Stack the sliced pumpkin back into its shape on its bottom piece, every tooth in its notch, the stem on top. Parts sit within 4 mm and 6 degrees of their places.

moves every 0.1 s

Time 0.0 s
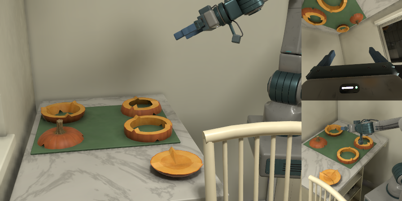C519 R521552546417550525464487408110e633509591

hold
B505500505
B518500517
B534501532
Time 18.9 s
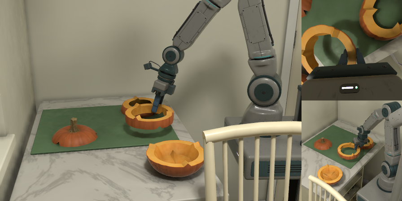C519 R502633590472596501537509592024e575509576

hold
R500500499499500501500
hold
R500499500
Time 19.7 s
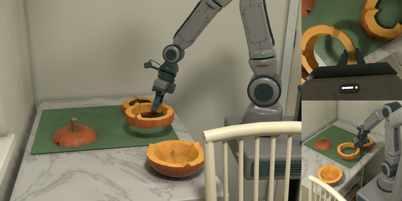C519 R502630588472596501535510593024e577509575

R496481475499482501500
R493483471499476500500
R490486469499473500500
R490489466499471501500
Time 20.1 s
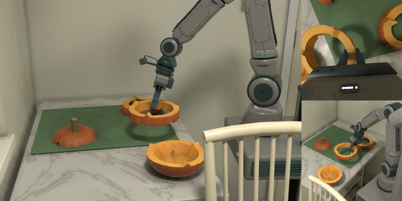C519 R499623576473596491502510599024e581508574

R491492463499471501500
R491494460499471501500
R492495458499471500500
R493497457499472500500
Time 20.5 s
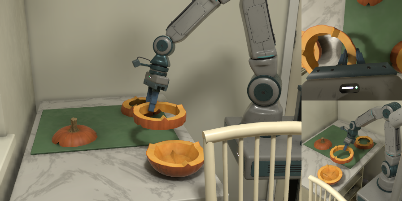C519 R496621562478596481464510593024e577509574

R494498455499472501500
R496499453499471500500
R498500452499471500500e477508502
R499501450499472500500e475509501
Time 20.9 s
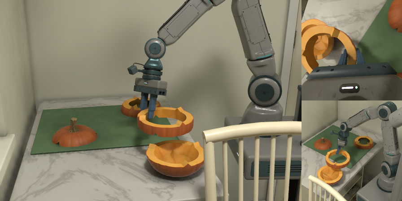C519 R494621540489596472424510564024e568511574

R501502450499472500500
R503503449499472500500
R505503449499473500500
R507504453500477499500
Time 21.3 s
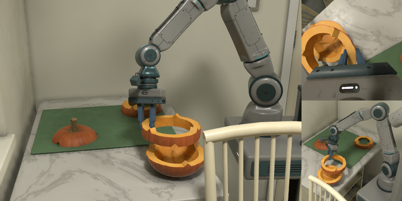C519 R494622520499595470406510532024e557516571

R508505459500483499500
R507504471499491499500
R505502483499497500500
R503500493
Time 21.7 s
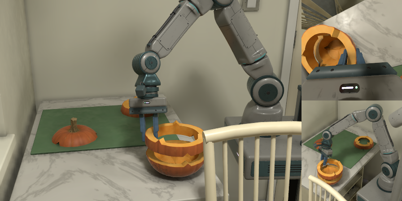C519 R497625504506595470401509511024e552519567

R501499498500500499500
hold
R500499501500500498500
hold
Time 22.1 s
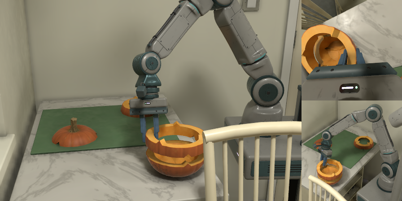C519 R498625504506595471401510511024e551519567

hold
R500503500501500499500
R501507500501499498500
R501510500501499498500
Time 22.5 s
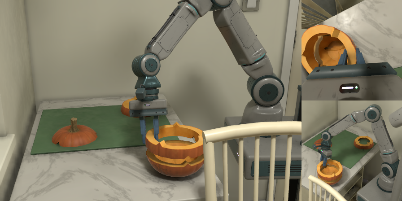C519 R498626504507596472401511511024e550520566

R500511501501500498500
R500511500
R500509500
R501506501
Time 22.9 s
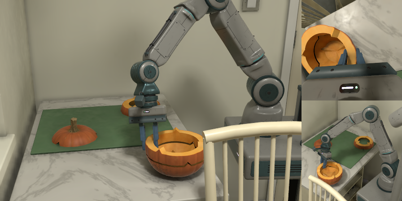C519 R497631504508596473401512511024e547522566

R501504500500500500516
hold
hold
hold
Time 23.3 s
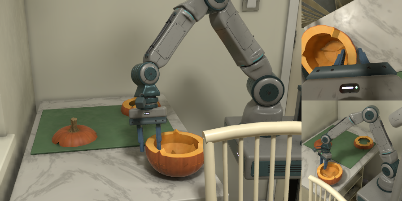C519 R498632504508596472401511511040e546522566

hold
hold
R500497501
R499492503
R499484505
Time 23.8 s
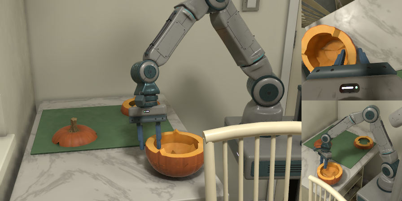C519 R498631504508596473401512511040e547522566

R499478508
R498474514
R496474522499499501500
R493479536499498504500
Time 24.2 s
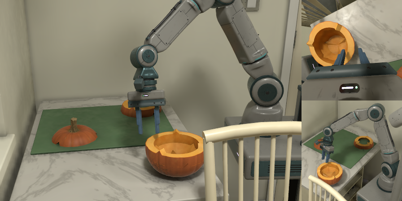C519 R496621510508596472401511510040e554518569

R492485549499496506500
R490491556499495507500
R489496559500495508503
R489500560501494509500
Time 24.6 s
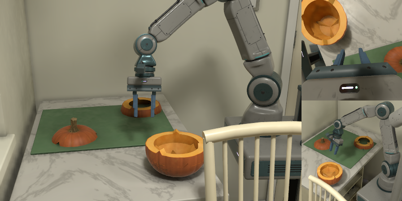C519 R492616533499596471400501504043e563514577

R489502560502494509500
R489504560502494509500
R489505560503494509504
R489506561504494509500
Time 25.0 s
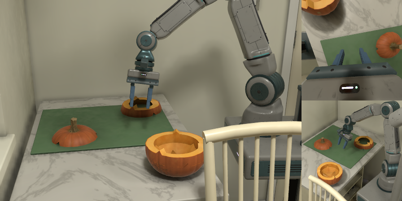C519 R487618559489595472401487494047e567513585

R489507561505495508500
R489508561506495508500
R488509560507494508500
R488510560507494507500
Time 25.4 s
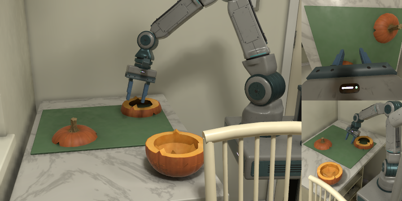C519 R482622588478595480405475482047e568515593

R488511561507495506503
R488511560508495505500
R489512558508495504500
R489512553506496503500
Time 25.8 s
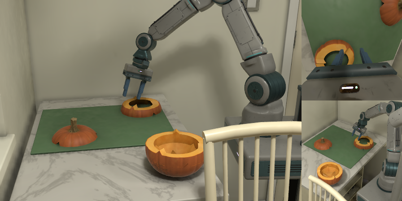C519 R477627613473596487408471472050e565520604

R490511546504498502500
R493508532
R496505518501500501500
R498502507
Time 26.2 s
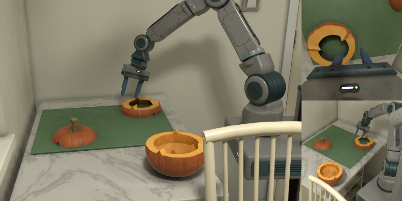C519 R474630626472595489409470470050e562525611

hold
hold
R500500500
R500501500
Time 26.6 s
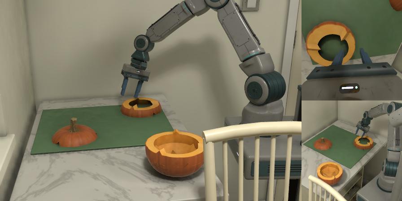C519 R474630626472595490409470470050e562525612

R498506499
R496513497
R493521497
R492525496
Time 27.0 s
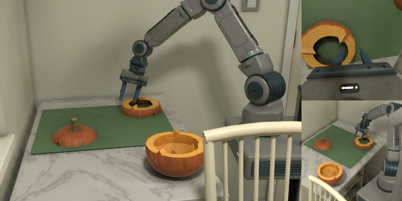C519 R472635625472595490409470470050e559528613

R492523497
R494518497500499500488
R497512499
R498507500
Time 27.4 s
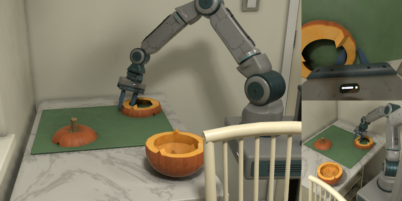C519 R470643624472595489410470470038e554532615

hold
hold
R501500500500500500461
hold
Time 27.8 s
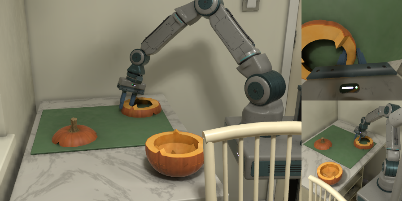C519 R470644624472595489410470470029e553532615

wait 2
R500499500
R500495500
R500488500
R501478500
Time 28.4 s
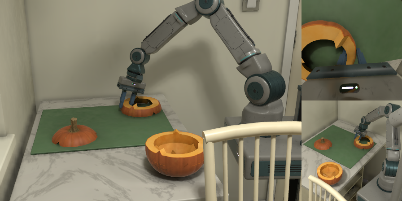C519 R469643624472595489410470470029e554532615

R501471499
R500473499
R500482500
R501491501
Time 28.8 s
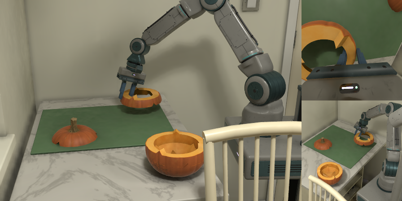C519 R470632624472595489410470470029e558527612

hold
R500499500501500499500
R500499499
hold
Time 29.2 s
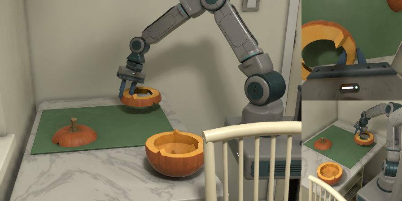C519 R469632624472595490410470469029e558527612

hold
hold
R500499501
R501499501
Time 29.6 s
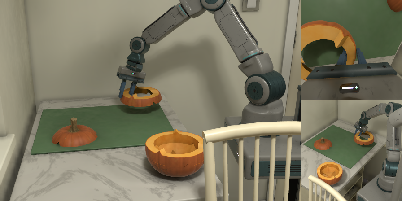C519 R469632624472595490410470469029e558527612

R501499501
hold
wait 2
R502496495
R503491488500501499500
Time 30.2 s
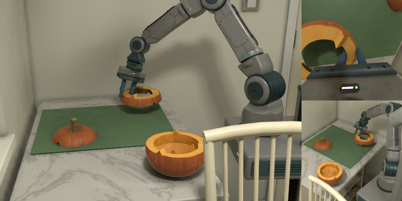C519 R470631623472595490410470470029e559527611

R506485476500504499500
R509481464500507499500
R511479454500514500500
R513479448500521500500
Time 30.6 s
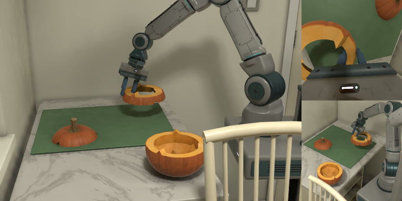C519 R473624609471595493407470481029e563519600

R516481446500524500500
R518484445499524500500
R519487445499525500500
R520490445499525499500
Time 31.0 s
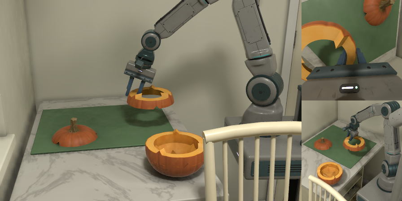C519 R480617586469595504407468516029e571511579

R522492445499525499500
R523493446500525499500
R524495446500525499500
R524496445500524499500
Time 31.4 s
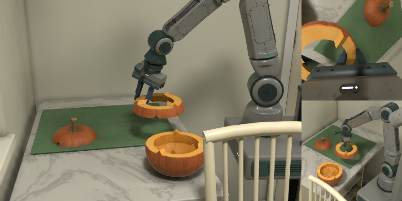C519 R489615565472595515417468545029e578508568

R525498446499524499500
R525499446499523499500
R525501445499521499500
R524501446499519499500
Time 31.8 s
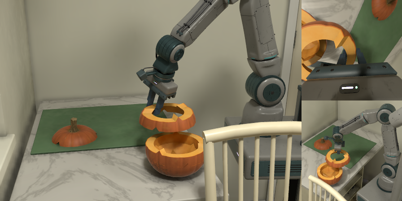C519 R499614542478595524437468571029e576509561

R521502452499514499500
R515502461499508500500
R509502473499504500500
R505501483
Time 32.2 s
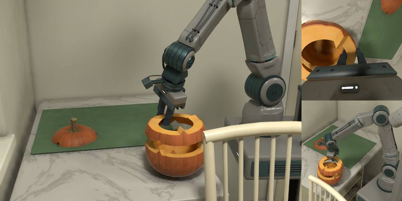C519 R507615522483594528452467581029e572511555

R502501492
hold
hold
hold
